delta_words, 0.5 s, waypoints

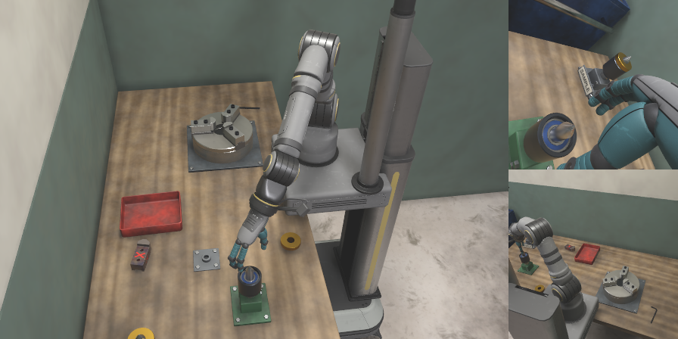R -10 905 703, 0 100 -1, -71 0 -71, 68, tips 13 -1 105, 20 80 105, 6 79 106. Base. Camera 1085, 0 67 74, 100 0 0

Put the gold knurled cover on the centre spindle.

R right 98 down 85 away 162 cw 31 close 1t500500500i500501501m500500500 B500500500
